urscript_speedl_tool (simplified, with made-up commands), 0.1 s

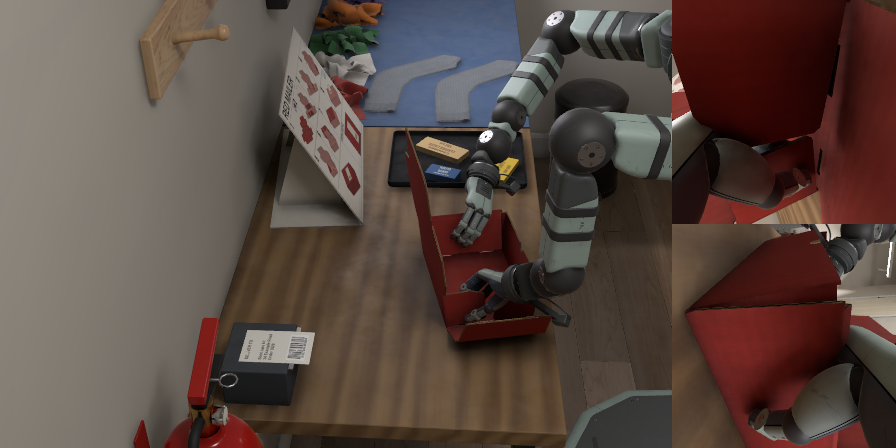R 191 1069 1492, -55 78 -29, 10 -29 -95, 30, tips 12 16 105, 18 60 105, 4 58 105, -11 58 102. L 179 1078 1277, -68 73 -8, 10 -2 -99, 0, tips 13 -30 104, 18 -43 105, 4 -42 104, -11 -41 102. Base. Camera 1105, -3 57 82, 100 5 0

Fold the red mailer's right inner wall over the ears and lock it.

right: speedl(in_tool([0.000, 0.000, 0.000, 0.00, 0.00, 0.00]), a=5)
right: rq_move(170)
right: set_thumb([0.000, 0.000, 0.000])
right: set_index([0.000, 0.000, 0.000])
right: set_middle([0.000, 0.000, 0.000])
right: set_ring([0.000, 0.000, 0.000])
left: speedl(in_tool([-0.012, 0.005, -0.087, 0.00, 0.00, 0.00]), a=5)
left: rq_move(255)
left: set_thumb([0.000, 0.000, 0.000])
left: set_index([0.001, -0.012, 0.002])
left: set_middle([0.000, 0.000, 0.000])
left: set_ring([-0.003, -0.010, 0.006])
set_base([0.000, 0.000, 0.00])
